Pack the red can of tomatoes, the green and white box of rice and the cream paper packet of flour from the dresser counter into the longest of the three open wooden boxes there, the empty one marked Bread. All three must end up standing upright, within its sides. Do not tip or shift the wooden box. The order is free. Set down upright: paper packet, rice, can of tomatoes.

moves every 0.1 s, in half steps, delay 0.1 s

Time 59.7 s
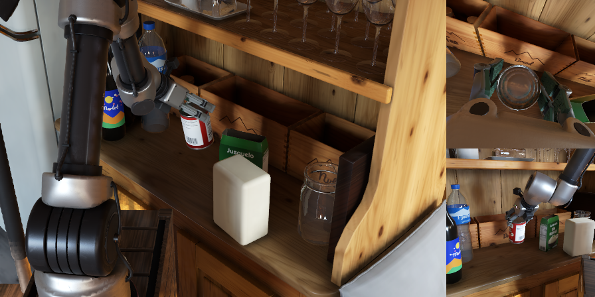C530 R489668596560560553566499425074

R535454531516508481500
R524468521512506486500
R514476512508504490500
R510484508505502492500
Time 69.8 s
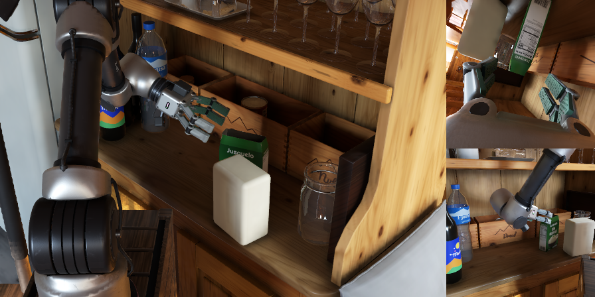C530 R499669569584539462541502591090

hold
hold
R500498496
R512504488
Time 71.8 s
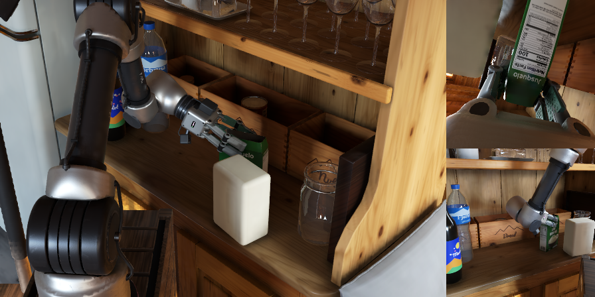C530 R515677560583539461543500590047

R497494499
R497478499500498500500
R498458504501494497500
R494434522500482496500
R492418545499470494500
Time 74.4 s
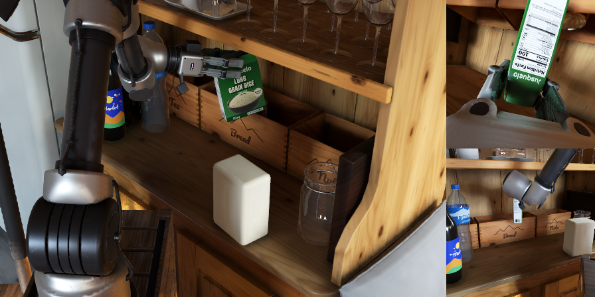C530 R510642602593520531468500595047

R495486559501474495500
R495484559501474495500
R494486557503474493500
R495488554503476493500
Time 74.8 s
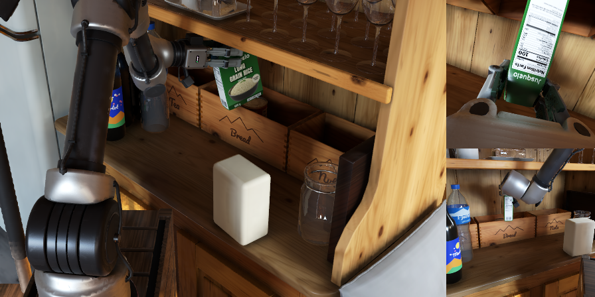C530 R509640616586516548451500587047

R496490551503478493500
R495490550503480493500
R496496544502482496500
R494500541500484500500
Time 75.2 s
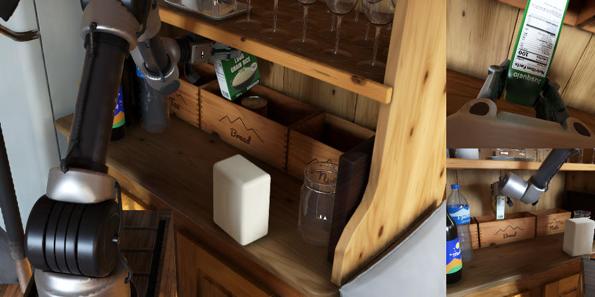C530 R509639627578512561439500579047

R493506539500486504500
R495516538499488510500
R499524533498490513500
R500526528498494515500
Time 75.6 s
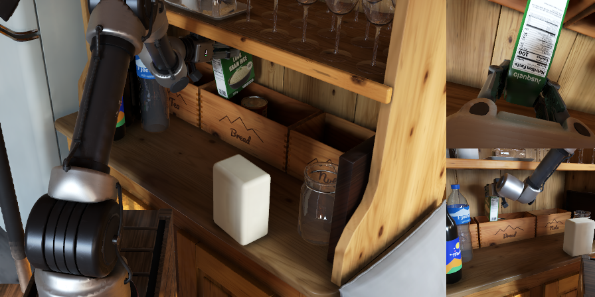C530 R508644637571518568431497572047

R502528522497496514500
R502526520496498512500
R503526517492498510500
R504526514491500508500
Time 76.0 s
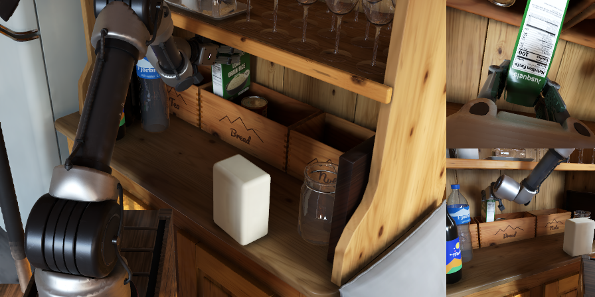C530 R509651642567528568430493571047

R504526511491500508500
R503528510492500507500
R504530507494498506500
R503532505494498506500
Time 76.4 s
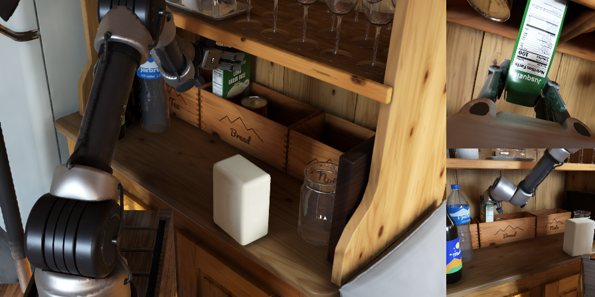C530 R511657644566535567431494572047

R502536503495500503500
R502536499496500500500
R501536495493500497500
R504536491493502497500
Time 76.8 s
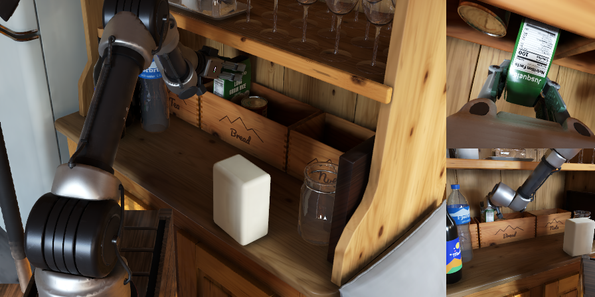C530 R512666645565539565430496572047

R503534493495502496500
R501530495
R498524497
R498514497
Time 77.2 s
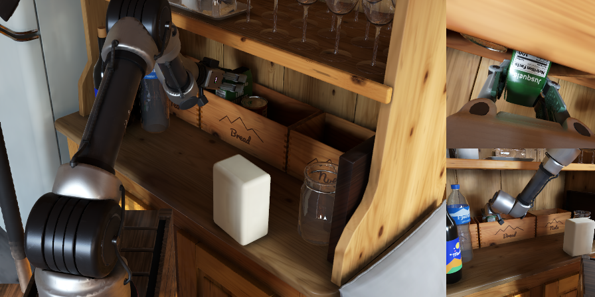C530 R512674644566540564431500572047

R498506497
hold
hold
R499496498500500500500
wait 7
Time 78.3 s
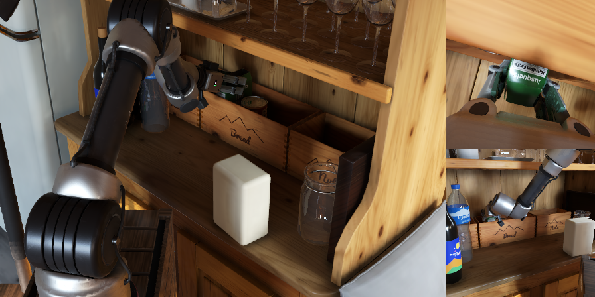C530 R512675644566539564431499572047

R499496498500500500511
hold
hold
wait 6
R496496498
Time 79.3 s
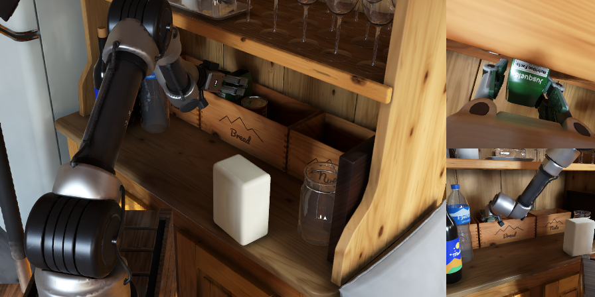C530 R513675644566539564431499572058

R496494498
R494488494501500497500
R492480491501500495500
R489474490501500495500
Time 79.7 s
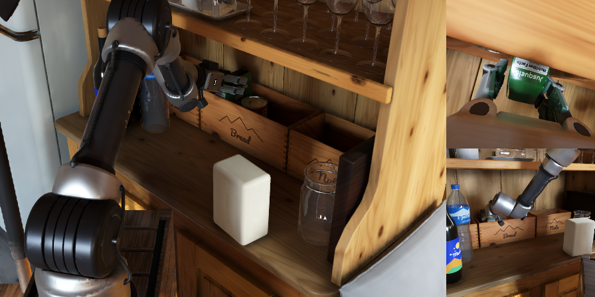C530 R512674643567538564431500572058

R489472490502500496500
R489470490504500495500
R487472489503500493500
R487472489503500493500
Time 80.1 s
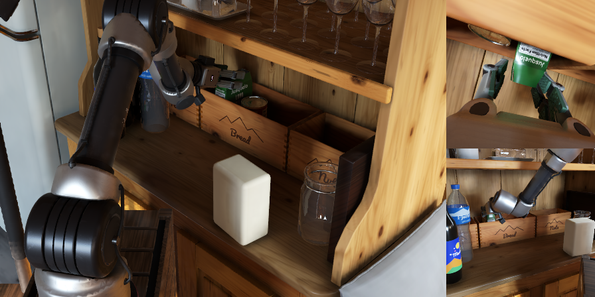C530 R510669642568534565431501572058

R487470489503502493500
R488472488
R487470487502502496500
R482462478505502497500
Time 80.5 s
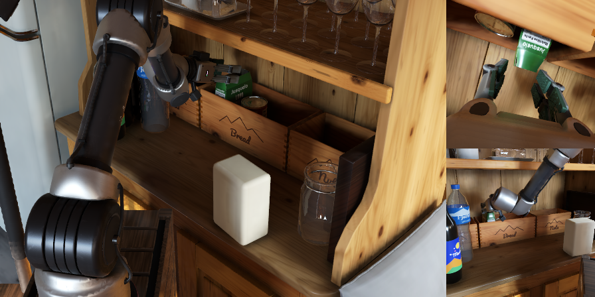C530 R508663639570531565431502573058

R475456466504502500540
R470452441503504505540
R465456418500510512540
R468468400499516514540
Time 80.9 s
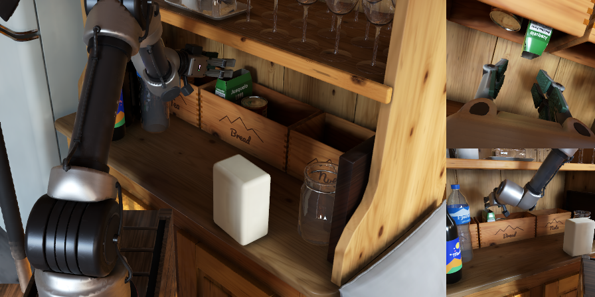C530 R502655630571530564433499574062

R478486392500524512540
R485498390499534510519
R492504389501542509500
R497508385500550507500
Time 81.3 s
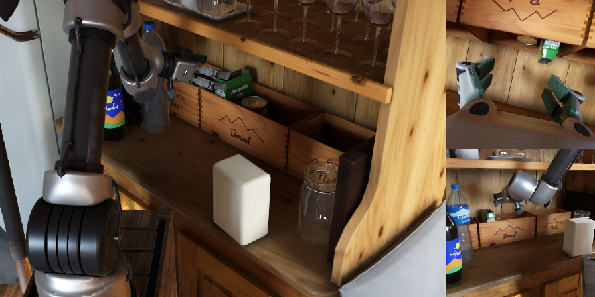C530 R498652607578537550448493585099

R500512383499556505500
R502516382497558507500
R505520383497560507500
R507522386497564507500
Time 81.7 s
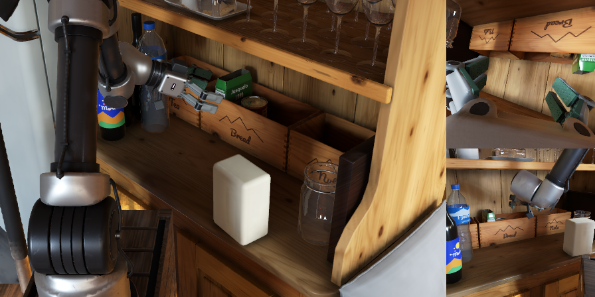C530 R499656583589541517485491598112

R508526393495566508500
R508526400494566506500
R507526410496568505500
R505526418496568505500
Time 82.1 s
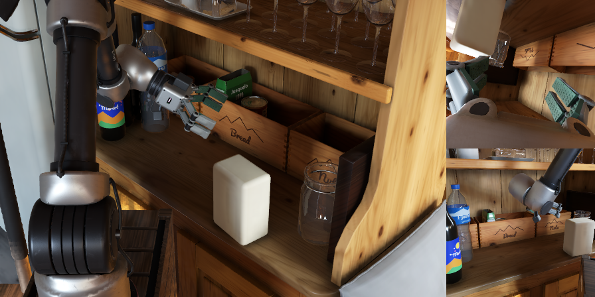C530 R501661561586546476530494595112

R504526425496566505500
R501524436496560505500
R500520449495552503500
R499514463495538503500
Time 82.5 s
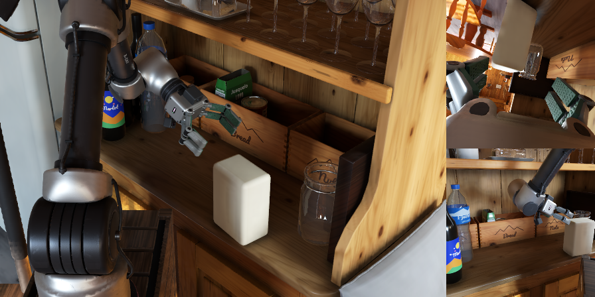C530 R502667546565548440569497573112

R499510475497528502500
R499506482497518502500
R498502489498512501500
R497498495
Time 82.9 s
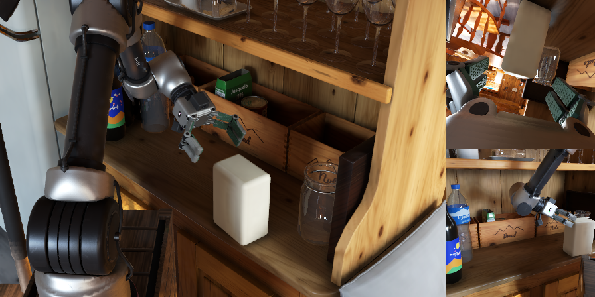C530 R502669541552547428581501559112

R498498497
hold
hold
R509506483
R519516465
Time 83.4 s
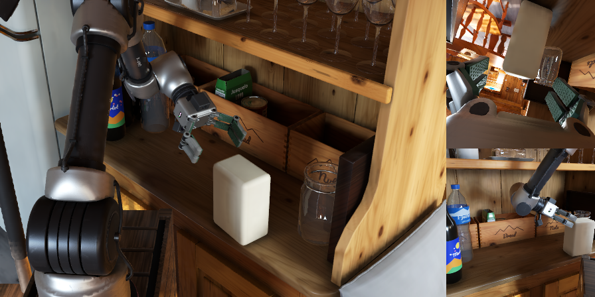C530 R502670541551547428582500558112

R530522452
R533526446
R530522452
R522516463
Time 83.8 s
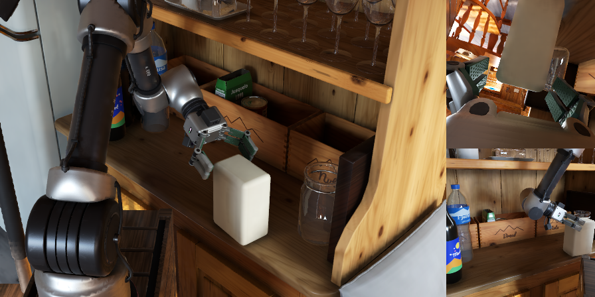C530 R509675531551547427582501558112

R514508477
R507504484500500500460
R502500492502500499460
R498498497502500499460
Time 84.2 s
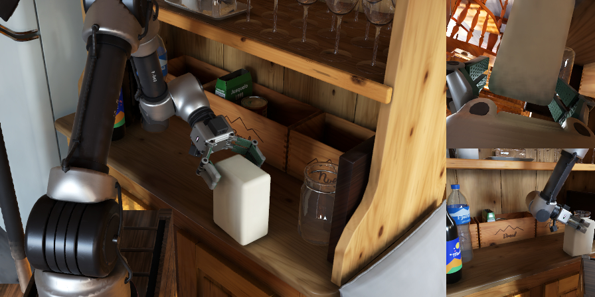C530 R512678526551547427582501558112

hold
hold
R499496498500500500460
R499496498500500500479
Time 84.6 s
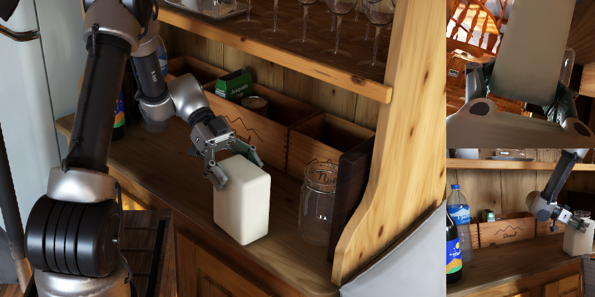C530 R512678526551547428582500558083

hold
R498496497
R501480497500498500500
R503460501497494499500
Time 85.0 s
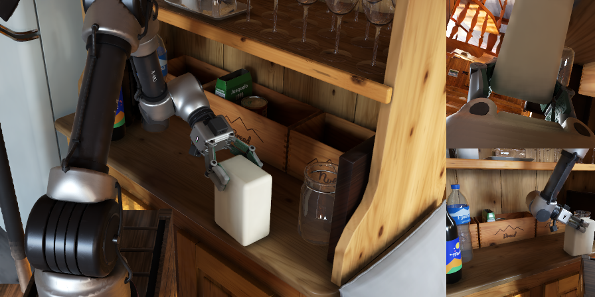C530 R512678526551547428582500558080

R512432516494482494500
R523412535491466489500
R533408548492454486500
R537414557495446487500
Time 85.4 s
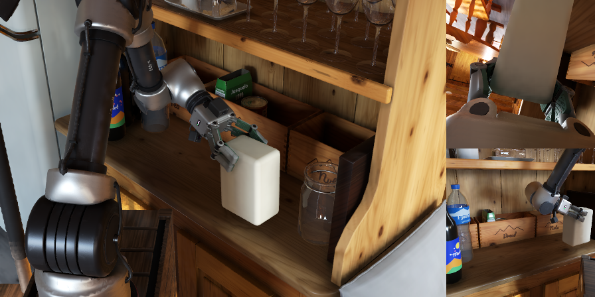C530 R517664531565541437570499572080

R534426561496442489500
R530436561497440490500
R525444562498440492500
R520450560496440493500
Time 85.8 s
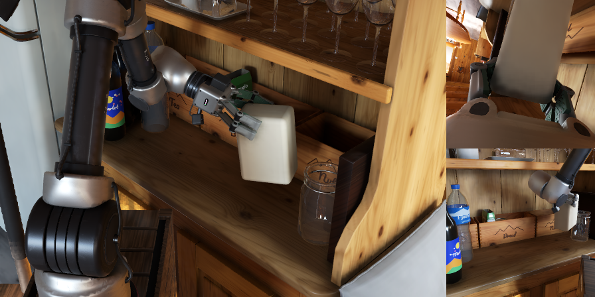C530 R524650545589535470533497594080

R514456562497440490500
R511460561499442487500
R508462560500444484500
R504466558501448483500
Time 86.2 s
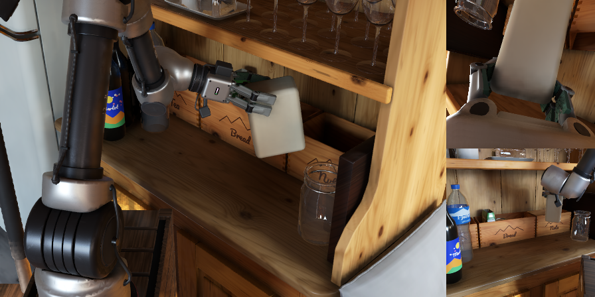C530 R528643558595528511489497599080

R502474555502456485500
R503478547503464486500
R502482538503472489500
R503484528502480492500
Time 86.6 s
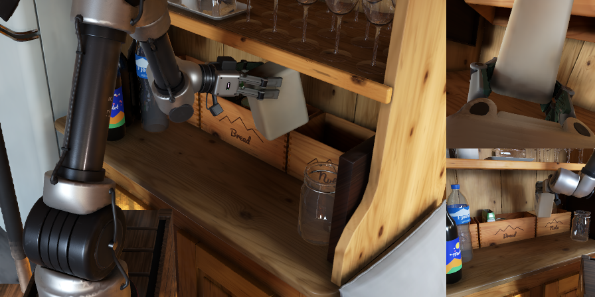C530 R529639570589518541459497591080

R502488520501488495500
R501488513501494495500
hold
R498490501501498497500
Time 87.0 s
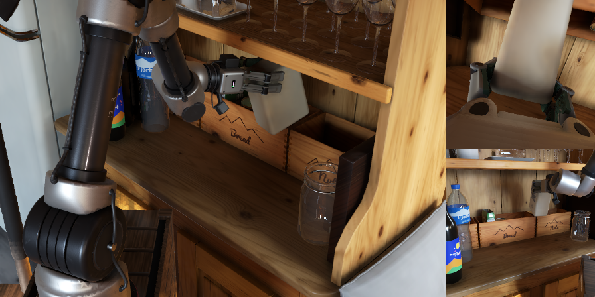C530 R530638574586516548451498587080

hold
R499492498502500496500
hold
hold
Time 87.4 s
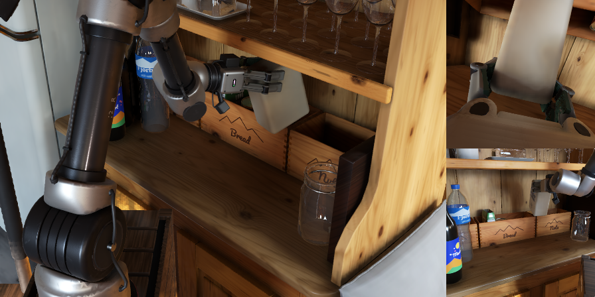C530 R530638574586516549451499587080

R496492498502500496500
hold
R501494509502496496500
R507494531503488493500
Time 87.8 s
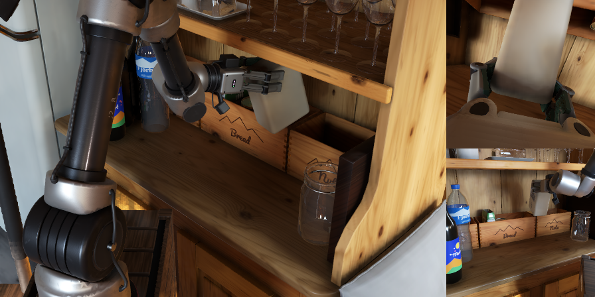C530 R530638575585515550450499586080

R512494556502480492500
R518496573502476492500
R521498574500478493500
R521498562497484495500
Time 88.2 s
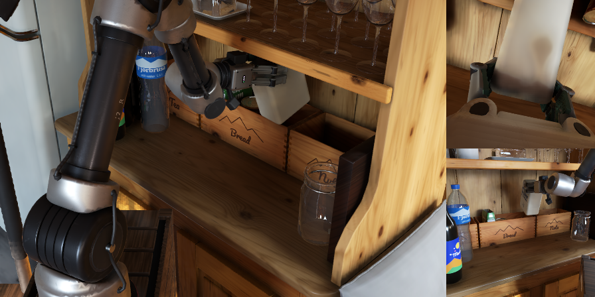C530 R534639590577512563437500577080

R515498549497490499500
R513502541497492502500
R512510535495494508500
R510518529493496511500
